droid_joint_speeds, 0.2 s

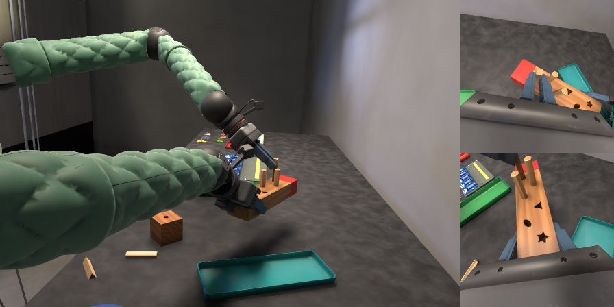R joints 83 49 -98 113 -128 32 36, 808 -71 117, 53 59 -61, 74 -67 -1, 60. L joints 106 35 -117 108 -136 44 -102, 880 39 188, 70 -29 -65, -39 -92 0, 11. Torso joints 693. Camera 675 -818 437, 10 96 -25, 99 -10 4

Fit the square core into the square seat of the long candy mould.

[0.00, 0.00, 0.00, 0.00, 0.00, 0.00, 0.00, 0.55, -0.06, 0.01, 0.02, 0.00, -0.09, 0.02, 0.07, 0.91, 0.000]
